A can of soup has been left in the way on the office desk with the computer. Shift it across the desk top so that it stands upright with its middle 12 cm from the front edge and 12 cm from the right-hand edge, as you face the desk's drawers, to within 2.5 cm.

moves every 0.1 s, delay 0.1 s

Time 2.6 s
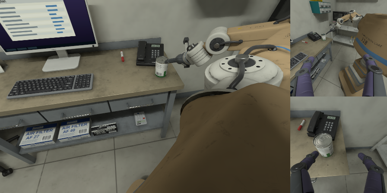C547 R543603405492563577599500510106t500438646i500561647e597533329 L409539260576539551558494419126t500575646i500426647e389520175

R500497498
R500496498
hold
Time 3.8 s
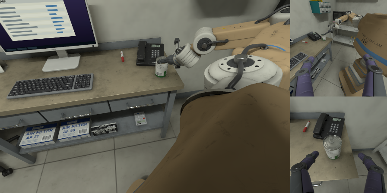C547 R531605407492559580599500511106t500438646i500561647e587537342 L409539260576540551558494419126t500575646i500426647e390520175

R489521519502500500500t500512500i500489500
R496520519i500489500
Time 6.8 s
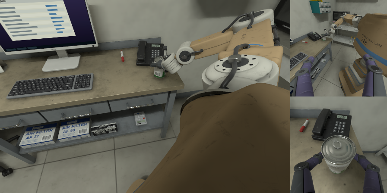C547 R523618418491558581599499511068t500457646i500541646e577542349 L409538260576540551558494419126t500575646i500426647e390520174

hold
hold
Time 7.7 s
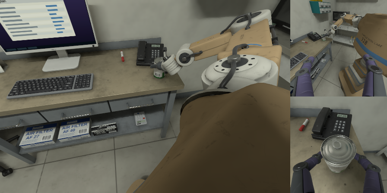C547 R523619419491558581599499511077t500452646i500546647e577543350 L409539260576540551558493419126t500575646i500426647e390520175

Rt500498500
Ri500501500
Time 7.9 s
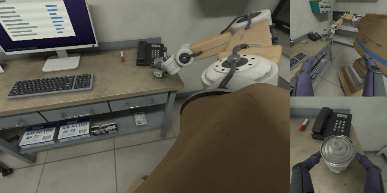C547 R523619418491558581599499511083t500449646i500549647e577543350 L409539260576540551558494419126t500575646i500426647e390520175

R500496497t500490500i500511500
R501493493t500477500i500523500
R502489489t500478500i500523500
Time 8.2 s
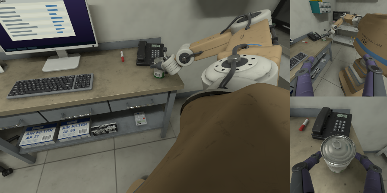C547 R523618418491558581599499511095t500443646i500555647e578542349 L409539260576540551558493419126t500575646i500426647e390520175

R502487485t500488499i500514499
R502483480t500495499
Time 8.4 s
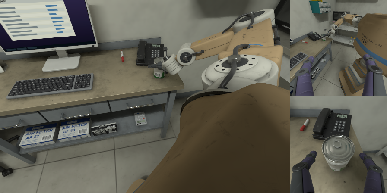C547 R523616416491558581599499511126t500427646i500572647e579541348 L409538260576539551558494419126t500575646i500426647e390520175

R502479477t500499500
R503475473e512498492
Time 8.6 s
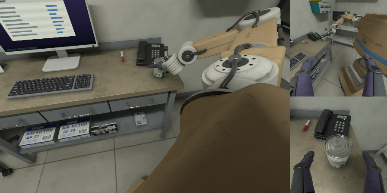C547 R524613411491558581599500511126t500425646i500574647e581539346 L409538260576539551558493419126t500575646i500426647e390520175

R503473471
R503474472
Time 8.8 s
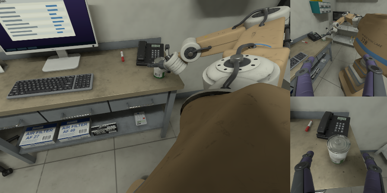C547 R524608406491558581599500511126t500425646i500574647e584540344 L409539260576539551558493419126t500575646i500426647e390520175

R504477475
R504480480
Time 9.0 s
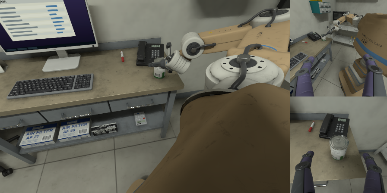C547 R524603400490558581599500512126t500425646i500574647e584539344 L409539260576539551558494419126t500575646i500426647e389520175

R504484486500501500500
R503490492
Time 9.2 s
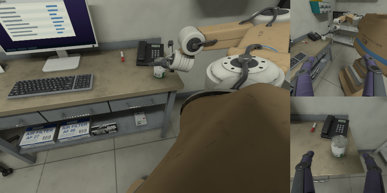C547 R525599396490558581599500512126t500425646i500574647e582539346 L409539260576539551558493419126t500575646i500426647e390520175

hold
hold
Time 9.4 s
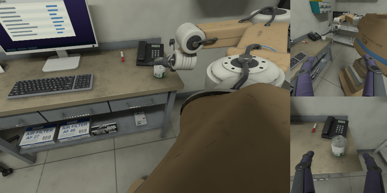C547 R525598395490558581599500512126t500425646i500574647e581539347 L409539260576540551558494419126t500575646i500426647e390520175

hold
hold
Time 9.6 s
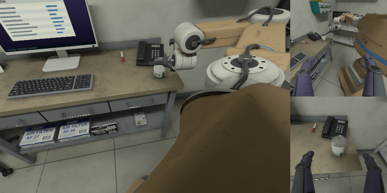C547 R525598395491558581599500511126t500425646i500574647e581540347 L409539260576540551558494419126t500575646i500426647e390520175

R501498499
hold
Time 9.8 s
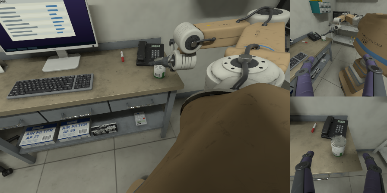C547 R525598395491558581599500511126t500425646i500574647e581540347 L409539260576540551558494419126t500575646i500426647e390520175

hold
hold
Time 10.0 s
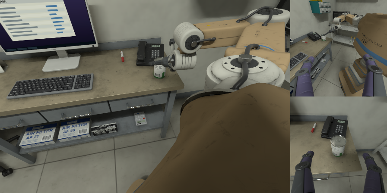C547 R526598395491558581599500511126t500425646i500574647e581540347 L409539260576540551558494419126t500575646i500426647e390520175

hold
hold
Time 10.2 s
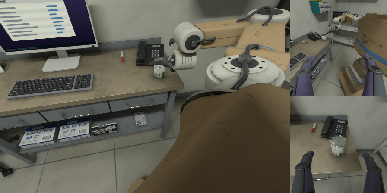C547 R526598395491558581599500511126t500425646i500574647e581540347 L409539260576540551558494419126t500575646i500426647e390520175

hold
hold
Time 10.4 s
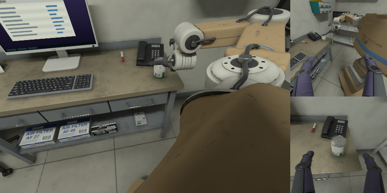C547 R526598395491558581599500511126t500425646i500574647e581540347 L409539260576540551558494419126t500575646i500426647e390520175

done
